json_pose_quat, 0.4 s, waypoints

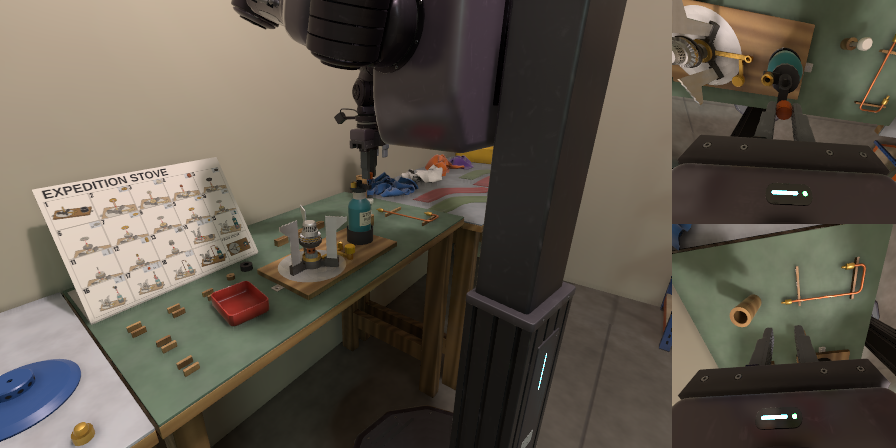R 537 -306 221, 0 0 -100, -99 -13 0, 28. L 351 -76 219, 0 0 -100, 24 -97 0, 21. Base. Camera -323 558 434, 74 -57 -36, -62 -79 -4
{"right": {"position": [0.537, -0.306, 0.221], "rotation": [0.001, -0.751, 0.660, 0.000], "gripper": 0.028}, "left": {"position": [0.351, -0.076, 0.219], "rotation": [0.002, -0.993, -0.122, 0.000], "gripper": 0.021}, "base": [0.000, 0.000, 0.000]}

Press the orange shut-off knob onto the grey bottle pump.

{"right": {"position": [0.537, -0.306, 0.222], "rotation": [0.000, -0.751, 0.660, -0.001]}, "left": {"position": [0.349, -0.073, 0.206], "gripper": 0.000}}
